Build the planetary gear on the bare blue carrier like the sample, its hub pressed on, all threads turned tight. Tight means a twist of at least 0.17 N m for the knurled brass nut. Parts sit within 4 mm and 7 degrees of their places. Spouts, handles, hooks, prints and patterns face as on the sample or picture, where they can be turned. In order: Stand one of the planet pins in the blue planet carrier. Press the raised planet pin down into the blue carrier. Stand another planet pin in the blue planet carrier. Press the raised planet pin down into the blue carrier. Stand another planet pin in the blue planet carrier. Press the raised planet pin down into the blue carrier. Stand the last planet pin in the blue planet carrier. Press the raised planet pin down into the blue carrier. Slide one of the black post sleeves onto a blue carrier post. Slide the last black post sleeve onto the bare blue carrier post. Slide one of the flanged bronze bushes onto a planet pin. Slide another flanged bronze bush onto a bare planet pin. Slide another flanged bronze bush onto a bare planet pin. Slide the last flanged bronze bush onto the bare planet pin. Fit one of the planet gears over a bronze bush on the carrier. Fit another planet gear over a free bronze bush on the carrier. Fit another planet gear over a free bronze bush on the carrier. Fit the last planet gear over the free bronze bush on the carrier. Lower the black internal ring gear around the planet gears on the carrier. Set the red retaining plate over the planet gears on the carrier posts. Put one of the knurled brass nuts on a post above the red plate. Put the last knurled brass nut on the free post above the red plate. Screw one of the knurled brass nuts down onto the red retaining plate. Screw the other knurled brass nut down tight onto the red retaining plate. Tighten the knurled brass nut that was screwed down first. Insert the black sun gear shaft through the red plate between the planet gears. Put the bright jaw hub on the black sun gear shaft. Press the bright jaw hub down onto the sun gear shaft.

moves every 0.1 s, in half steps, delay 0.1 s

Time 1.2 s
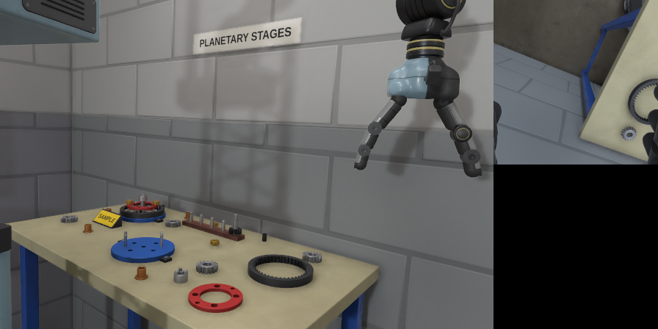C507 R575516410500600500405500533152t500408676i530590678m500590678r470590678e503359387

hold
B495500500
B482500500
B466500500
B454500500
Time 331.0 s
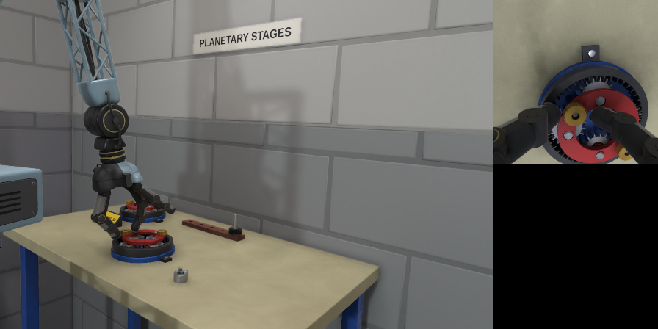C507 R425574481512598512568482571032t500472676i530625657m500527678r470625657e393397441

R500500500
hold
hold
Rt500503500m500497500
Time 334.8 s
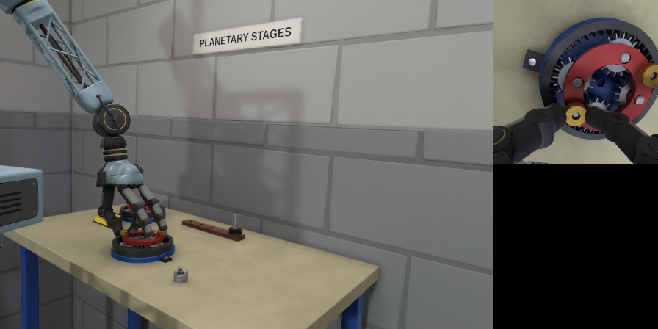C507 R424574481516598492590482461017t500479675i530595676m500519677r470596676e350415453

R501500499500510500500
R501500499500512497500
R503500500500512500500
R501500499500512500500
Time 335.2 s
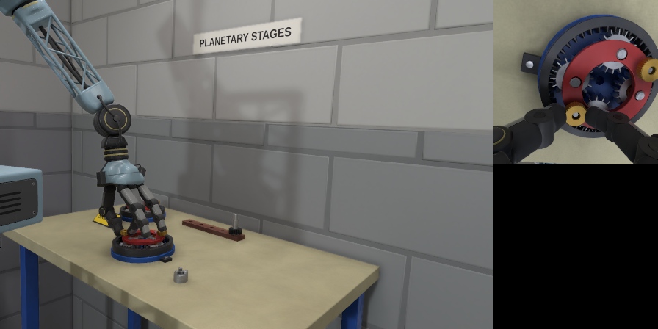C507 R424574481516598491587482455017t500479675i530595676m500519677r470596676e348416453

R501500499500512500500
R501500499501512499500
R501502499500512500500
R503500500500510500500
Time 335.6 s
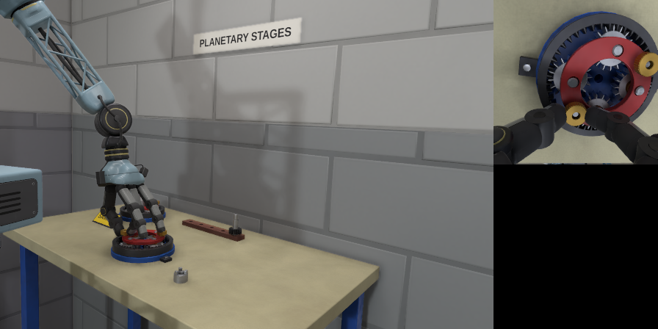C507 R424574481515598491584482448017t500479675i530595676m500519677r470596676e347418454

R503500500499506499500
hold
R504502502500502500500
hold
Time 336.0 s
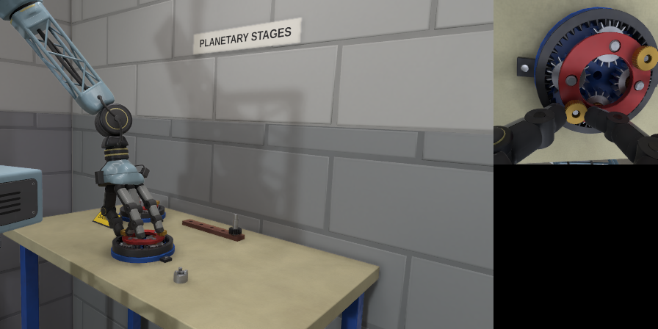C507 R424574481515598489582482446017t500479675i530595676m500519677r470596676e346418454

hold
R504500502t500520492m500469485r500499500
R504498502t500507498m500489496
R504492502505496506500t500499500m500500501r500501500
R506486500511490515500m500501500r500501500
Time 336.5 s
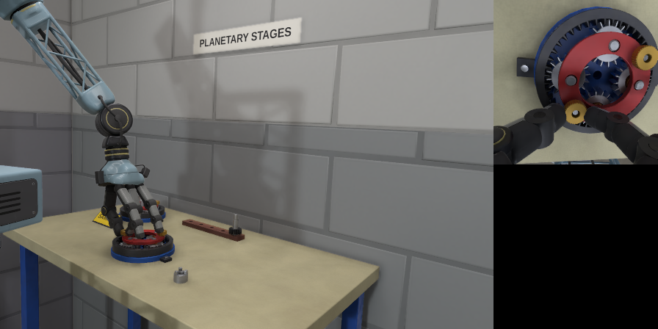C507 R424574481514598489582482445018t500478675i530595676m500519677r470595676e348417454

R507482499513484520500t500500499
R507482499513478523500t500500499m500500499
R503488500509474516500t500498500m500503500
R501494499504466507500t500496500i500512494m500505500r500512494
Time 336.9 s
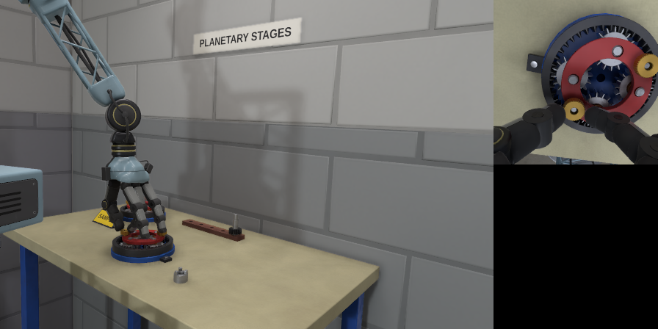C507 R425571481501600499589499455020t500477675i530595676m500520677r470596676e367406449

R497498500501444501500t500496501i500520489m500505501r500517490e529486493
R499500501500420500500t500496501i500520488r500516490
R501500501500406500500i500516489m500502501r500515489
R503500500500400500500i500511491r500513490
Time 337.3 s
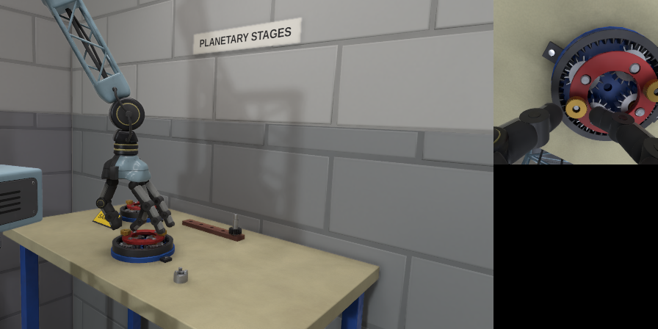C507 R425570481500600500600500500029t500473675i530615665m500525678r470612667e375402447

R501500499500396500500i500507494m500501500
R500500500500396500500i500504496r500506496
R500500500500396500500e549486485
R500500500500396500500
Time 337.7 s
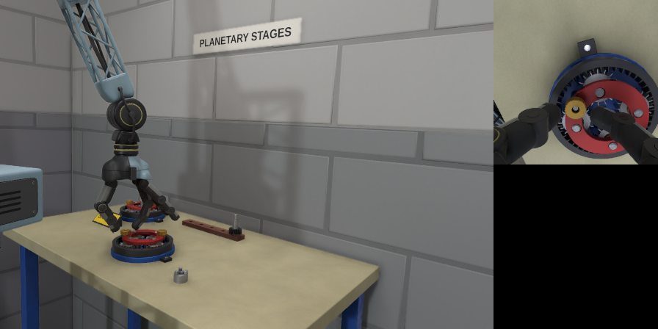C507 R425571481501600500572500569031t500472676i530623658m500526678r470625657e386398444

R499502499499396501500
R501502499499396501500r500501499
R500500500501396501500
R500500500501398501500e543494485
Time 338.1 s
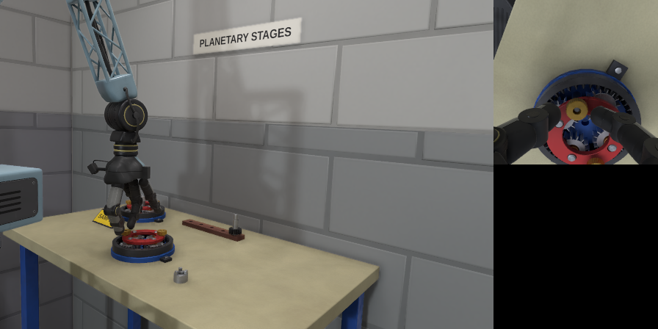C507 R425571481500600500503500600031t500472676i530624657m500526678r470623658e397396441

R499500499500398500500
R499502501500396500500
R500502500500396500500
R501500499500398500500
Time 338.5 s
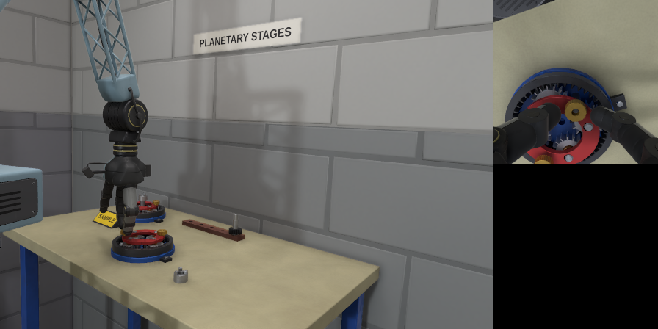C507 R424571481500600500433500574031t500472676i530624657m500526678r470623658e405396438

R499500499500398500500
R499500499500398500500
R500502500500396500500
R500502500500396500500
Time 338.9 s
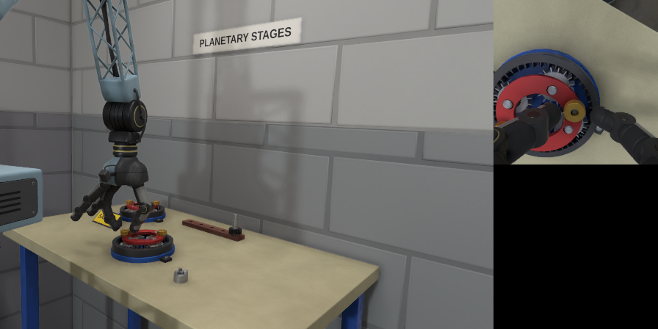C507 R424571481500600500401500517031t500472676i530624657m500526678r470623658e412396436

R499502499500398500500e540504488
R500500497500398500500
R500500500500402500500
R500502500500410500500
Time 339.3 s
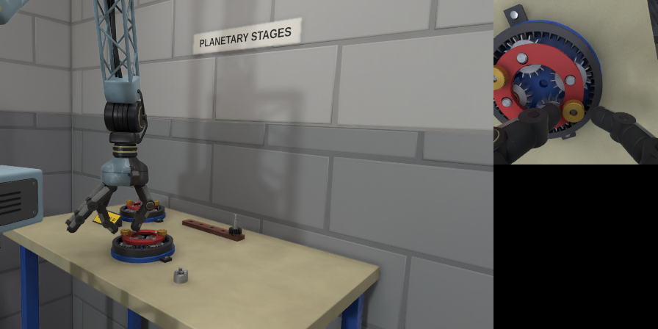C507 R424572480500600500423500436031t500472676i530624657m500526678r470623658e423397432

R500502500500434500500
R500500500500458500500
R500502500500472500500
R501504499500478500500t500501500m500499500
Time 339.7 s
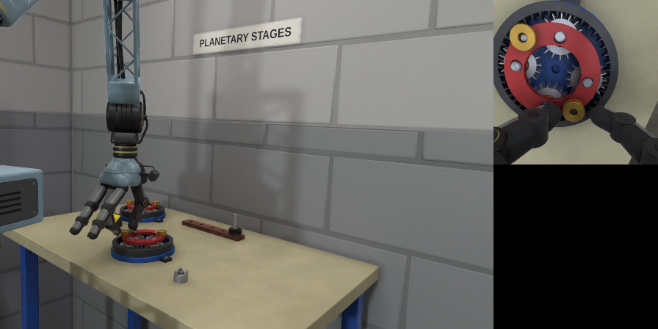C507 R424572480500600500458500409031t500472676i530624657m500526678r470623658e429398431

R500504500501486501500t500505500m500495500e503502503
R499502499501492501500
R499502499t500505500m500495500
R500502500500502500500t500501500m500495500
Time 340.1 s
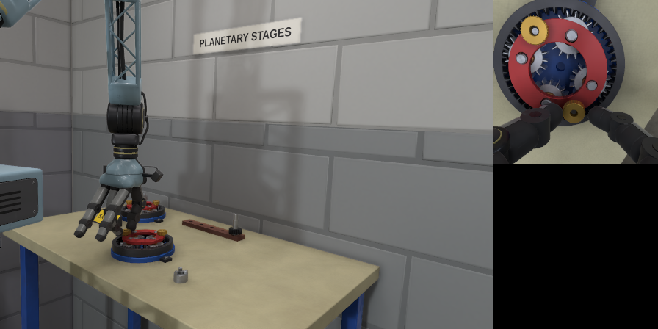C507 R424573480500600500467500406023t500475676i530624657m500522678r470623658e429398431

R500500500500512500500t500499500m500495500
R499500499500528500500t500499500m500495500
R500500500500556500500t500502499m500498499
R500500500499580501500t500507498i500497503m500494497r500499501
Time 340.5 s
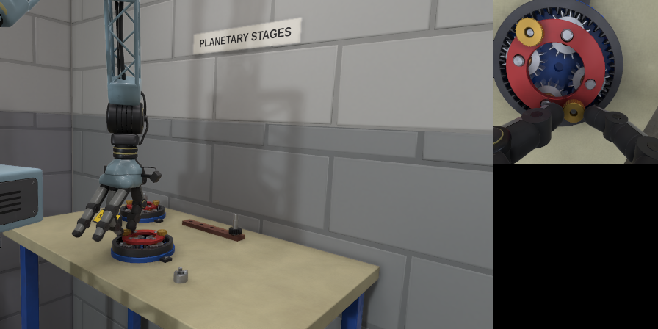C507 R424573480500600501454500411020t500475676i530624657m500518678r470623658e426398432

R500500500499594501500t500511497i500494505m500489495r500495504
R500500500500600500500i500493506m500488496r500491507
R500502500499602499500t500505499i500492506m500496499r500492506
R500502500497604500500t500503499i500492506r500493505
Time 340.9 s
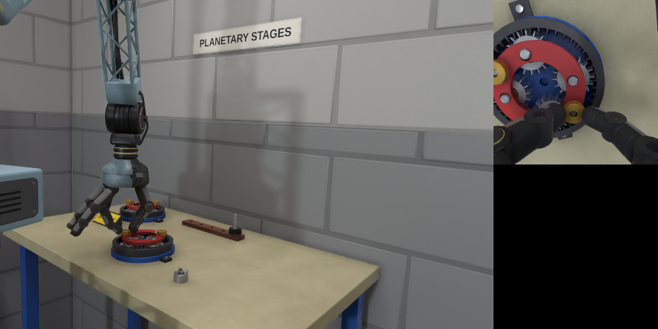C507 R424572480500600501408500462014t500478675i530618662m500515677r470617664e418396435

R501504501499604501500i500492506r500495504
R503504500500604500500e454502518
R501504501500604500500
R501504504500604500500i500499500r500502498
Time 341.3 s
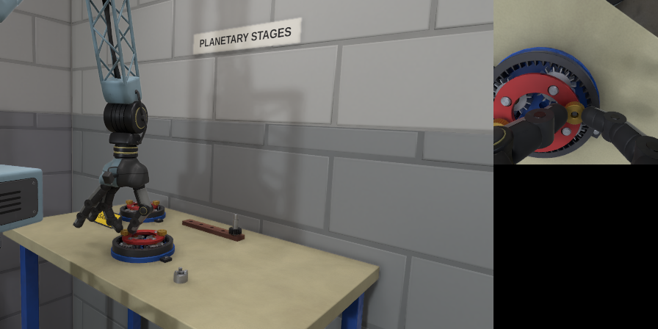C507 R424572480500600500407500536014t500479675i530610668m500516677r470611668e409396437

R503506500500602500500r500503497
R501504499500602500500i500501499r500502498
R501504499499604499500m500495499r500498501
R504504499497604500500e448510520
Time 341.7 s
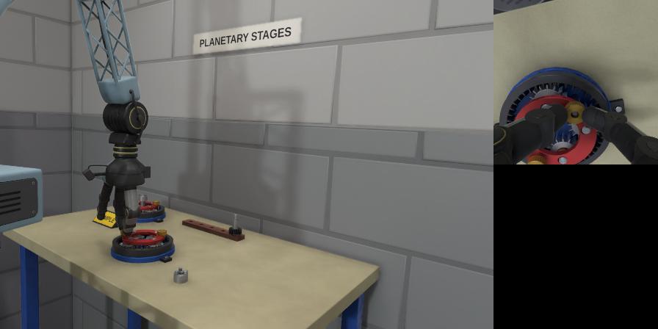C507 R424572481500600501449499586014t500479675i530609668m500517677r470613666e403396439

R504506499499604501500
R503506497500602500500
R502504496499598499500
R500504497499590499500
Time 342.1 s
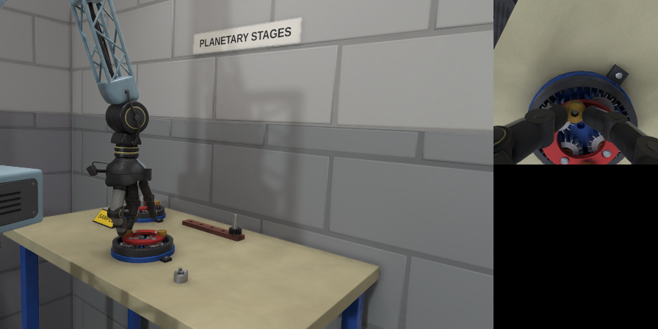C507 R425572481500600501531499595014t500480675i530610668m500517677r470611668e391398443

R500504497500568500500t500501500e461512517
R502504496499542501500
R500504497499518501500
hold
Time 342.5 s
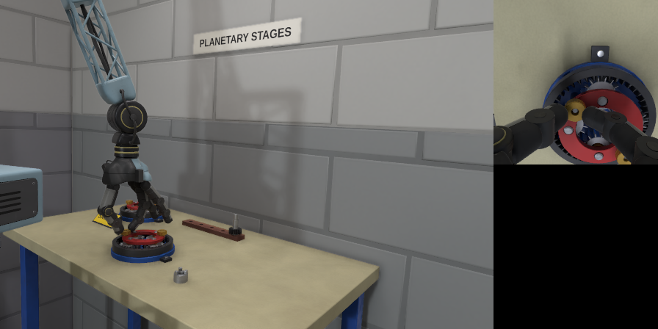C507 R425572481500600500569500572014t500480675i530610668m500516677r470610668e385400445

hold
R499504499m500497499
R497504500500500497500t500501500m500499500
R496506498505500493500t500499500m500501500
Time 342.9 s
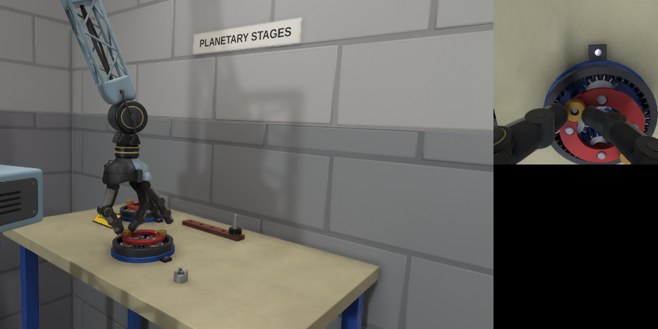C507 R425572481500600500570500572014t500479675i530610668m500516677r470610668e385400445

R494508497512498489500
R496512496516498485500t500498500m500501500
R499512496516498485500m500501500
R497510497512498489500t500497500m500503500
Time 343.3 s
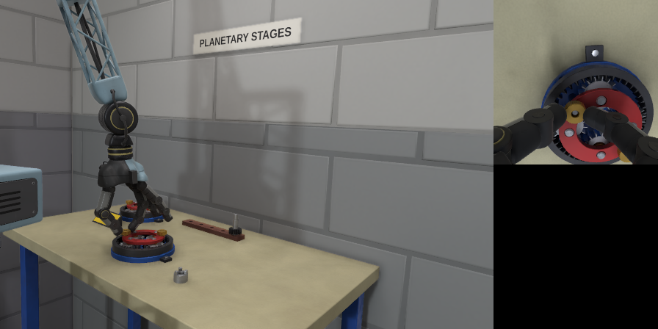C507 R425573481509599509570487571019t500477675i530610668m500519677r470610668e388397442

R499506499506498495500t500495500i500505497m500506500r500505497
Rt500494500i500509493m500506500r500509493
Ri500510492m500505501r500510492
Rt500499501i500509493m500502501r500508493
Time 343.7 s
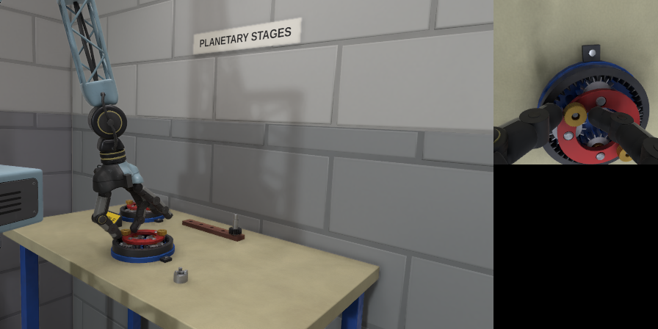C507 R424574481512598513569482571030t500472675i530616664m500525677r470616664e391397441

Rr500506495
Ri500504497m500499500r500504497
Rt500504500m500495500
R501502499500498497500t500505500
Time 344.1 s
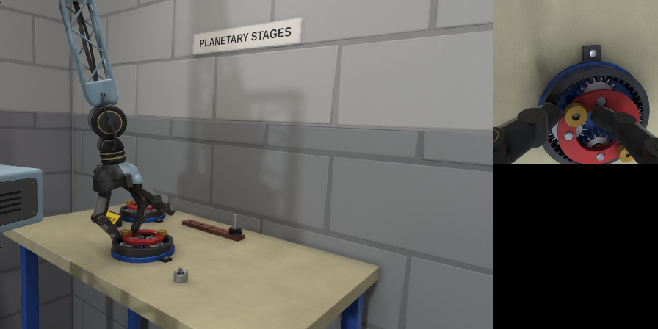C507 R424574481512598513568482571031t500472676i530625657m500526678r470624657e391397441

Rt500505500m500495500
R500500500500500500500t500505500m500495500
Rt500505500m500495500
Rt500506498i500499501m500491497r500499501
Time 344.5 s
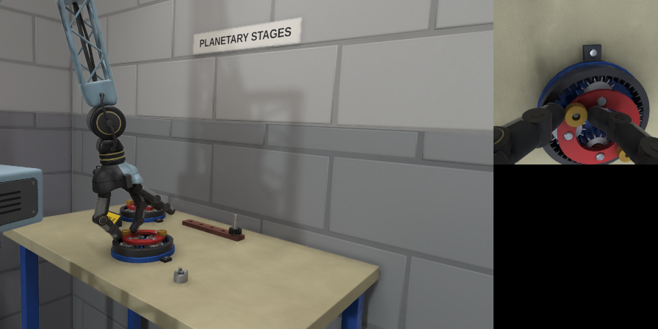C507 R424574481513598513568482571022t500476676i530625657m500521678r470625657e391397442

Rt500516493i500496503m500476489r500494505
Rt500526487i500492507m500462479r500493506
R500500500t500528486i500493506m500459476r500492506
R500498500500506500500t500528487i500492506m500458477r500492506
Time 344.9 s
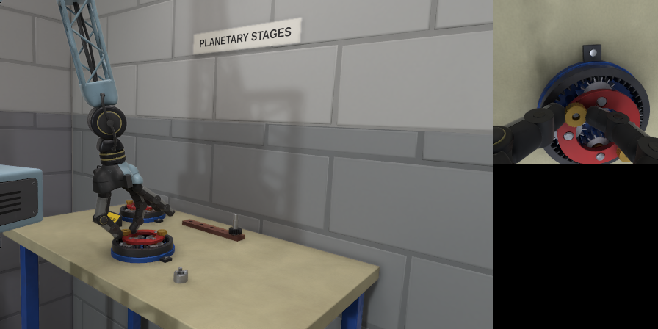C507 R424574481513598513568482571018t500479675i530620661m500520678r470619662e391397442

R500498500500514500500i500492506r500492506
R499498501501522499500i500492506r500492505
R500498500501528499500i500492505r500492505
R500498500500530500500r500492505
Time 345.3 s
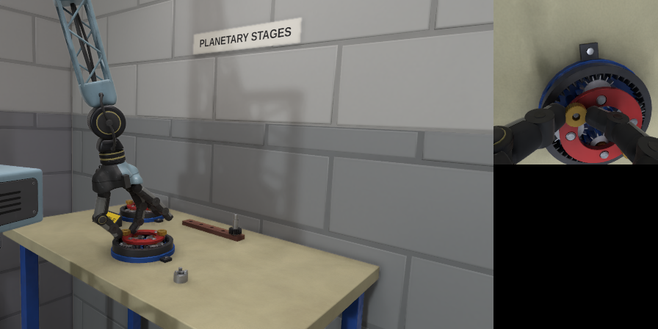C507 R424574481514598512576482562017t500479675i530611668m500519678r470609669e384398443

R499500501500530500500i500497502r500492505
R501500501499530499500i500495503r500492505
R500500500499530499500
R500500500501524499500i500497501r500496502
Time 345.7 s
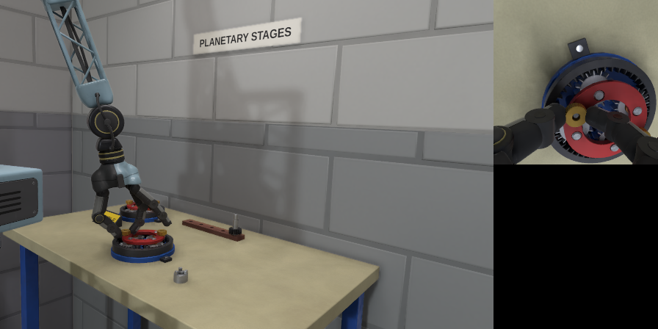C507 R424574481516598508588482545017t500479675i530604672m500519678r470600674e372402446

R501500501501516499500i500498501m500458476r500499500
R500500503501512499500i500498501r500499500
R498500504501510499500i500496502m500459477r500498500
R500500506500510500500
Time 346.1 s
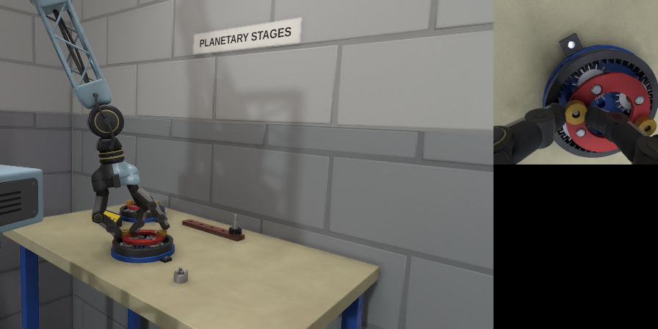C507 R424574480517598506592482534017t500479675i530601674m500519678r470597675e369403447

R500500506500512500500
R498500507500520497500
R498500507501526499500i500498500r500499501
R498500507501530499500
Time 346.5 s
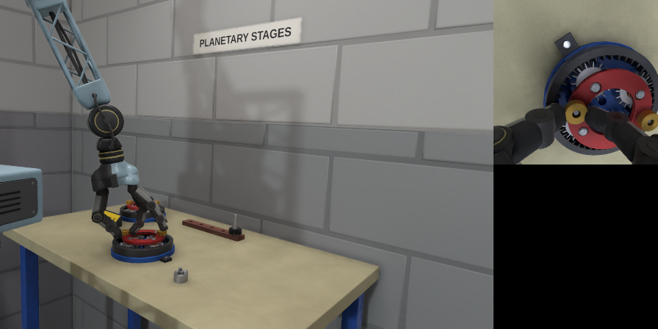C507 R424574480518598504595482524016t500479675i530598675m500519678r470595676e362406448

R501500507500530500500i500498501m500459476
R501500507501524499500
R501500504501516499500
R501500501501512499500
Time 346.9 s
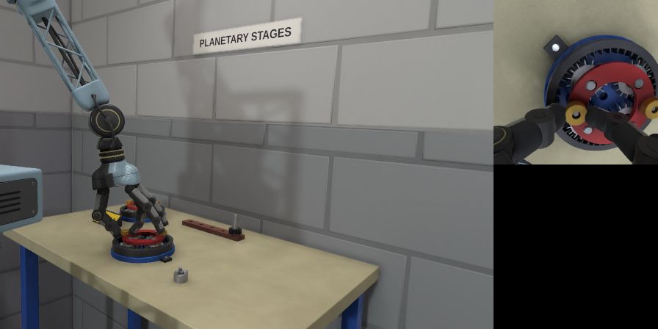C507 R424574481518598501598482506017t500479675i530596676m500519678r470594677e356409450

R500500503499510499500
R500500503499510499500
R501500504501510499500
R501500501501512499500
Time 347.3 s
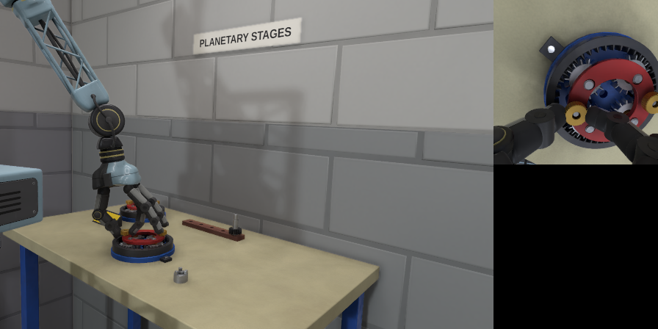C507 R424574481518598499598482499017t500479675i530595676m500519678r470594677e353411451

R501500501500512500500
R501500504500512500500
R501500504501510499500
R501500504500510497500
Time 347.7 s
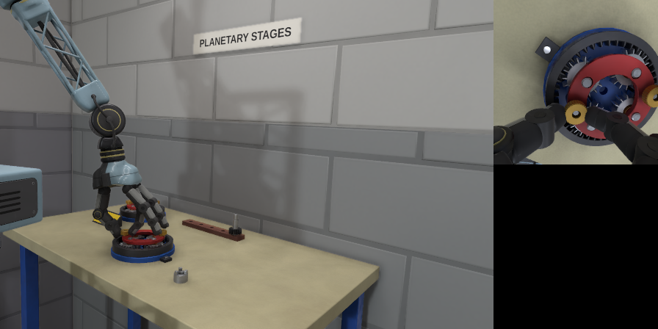C507 R424574481517598498598482491017t500479675i530595676m500519678r470594677e351413451

R503500506500512497500
R503500506500520500500
R503500506500526500500e470526509
R504500507501530499500
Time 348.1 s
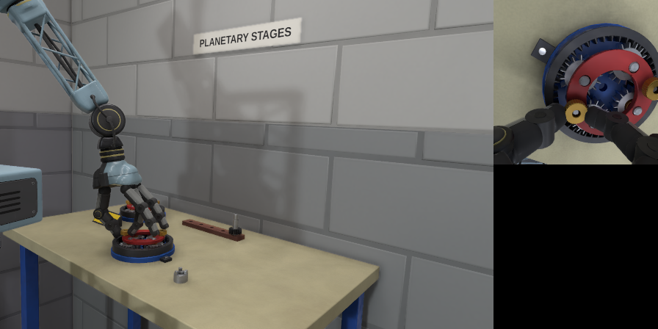C507 R424574480518598496597482483016t500479675i530595676m500518677r470594677e348415452

R502500509500530497500
R505500509501532499500
R505500509501530499500
R505500512501524499500
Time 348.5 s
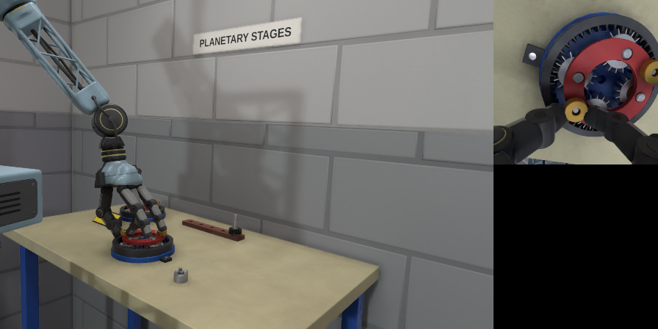C507 R423574480516598492590482460014t500480675i530595676m500517677r470594677e341421454

R507500513501516499500
R509500513501512499500
R509500513501510499500
R509500513501510499500
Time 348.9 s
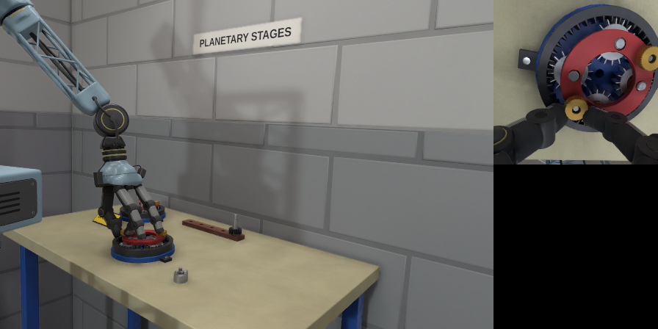C507 R423574480515598490585482451013t500480675i530595676m500517677r470594677e340423455

R509500513501510499500
hold
hold
Rt500520491m500470485
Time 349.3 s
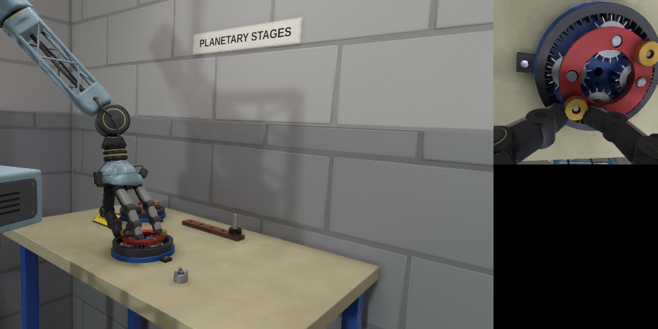C507 R423574480514598489582482446014t500480675i530595676m500517677r470594677e339424455

R511498512t500507497m500489496
R509498510501488499500t500499500m500499500
R508500509501472499500m500500499e510486496
R506502503501448499500m500499499
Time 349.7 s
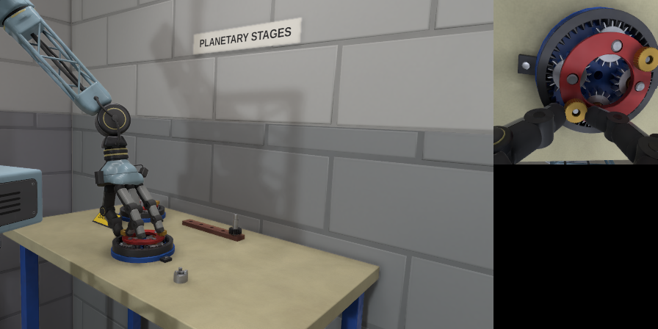C507 R424574481516598491587482454020t500477675i530595676m500520678r470594677e340422455

R503502500501430499500t500501499m500499499
R503500497500424500500t500499499m500500499
R502500496500426500500t500496500i500510495m500504500r500510495
R500500497500426500500t500495500i500517491m500505500r500517491
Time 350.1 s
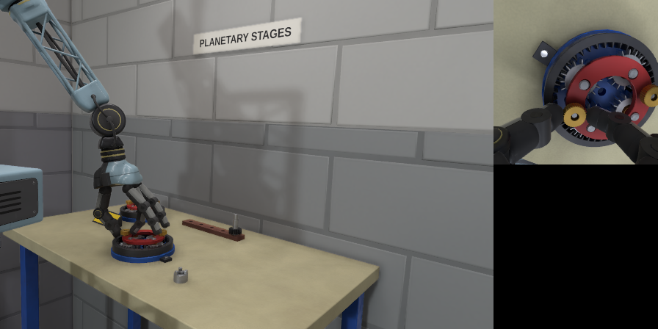C507 R424574481519598500598481503024t500475675i530597676m500522677r470596676e354410450

R500500497500432500500i500521487m500505501r500517490
R500500497501440501500t500498501i500517487r500516489e594458479
R500500497501444501500r500514489
R501498499500450500500i500509492r500511491e582472479
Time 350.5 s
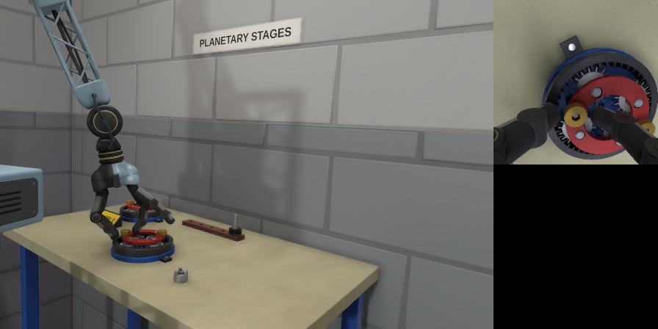C507 R424574481517598509586481547032t500471676i530616665m500526678r470617663e374401446

R501498499500458500500i500508494
R499500499501468501500i500507494r500504497
R500498500501480501500
R501500499499488501500i500503497
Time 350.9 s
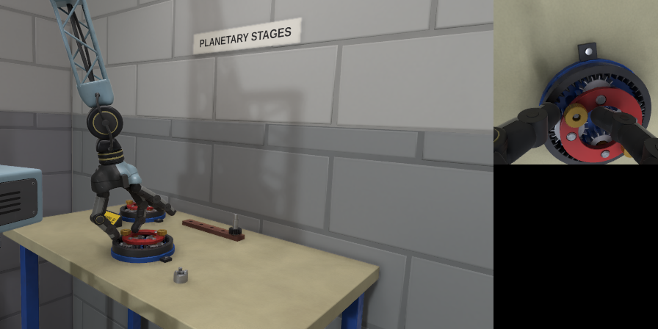C507 R424574481514598513573481566032t500471676i530622659m500526678r470625657e385398443

R497500500499490501500i500502498
R500502500500492500500
R504500499501494501500
hold
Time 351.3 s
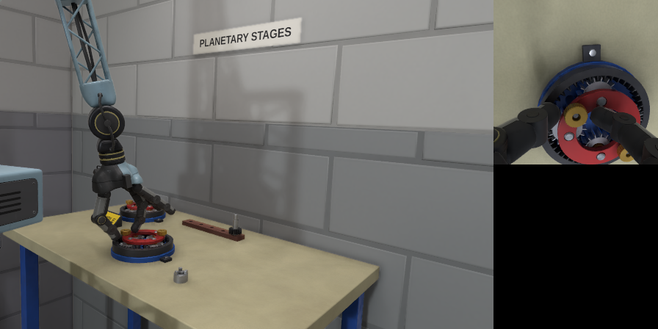C507 R425574481513598513568481571032t500471676i530624657m500526678r470625657e390397442

hold
hold
R500500500t500504500m500498500
R500500500499502499500t500506500m500495500
hold
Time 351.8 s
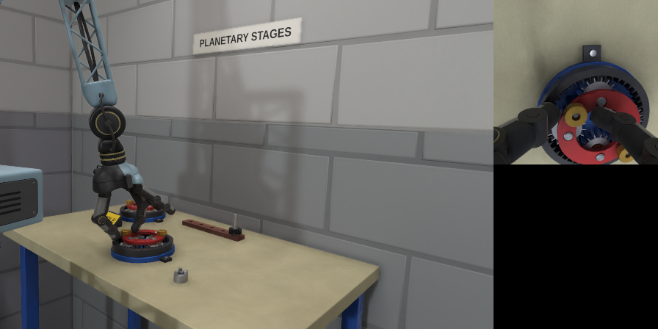C507 R425574481512598513568482571029t500473676i530624657m500525678r470625657e390397442

Rt500506500m500495500
Rt500506500m500495500
Rt500506498i500499501m500492498r500499501
Rt500516493i500494505m500476490r500495504
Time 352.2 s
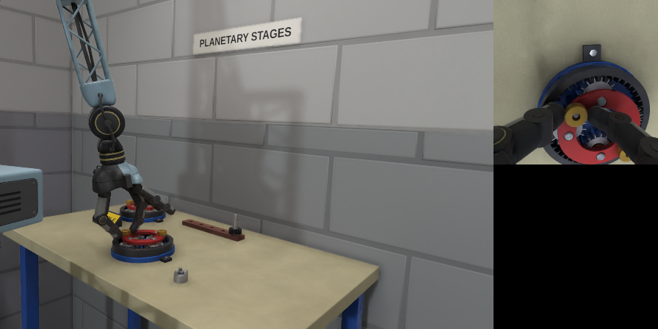C507 R424574481513598513568482571021t500477677i530624657m500522679r470625657e389397442

Rt500526487i500493506m500462480r500493506
Rt500528486i500492506m500459477r500493506
R500498500500506500500t500529486i500492506m500458477r500492506
R501498501500514500500i500492506r500492506e469506507
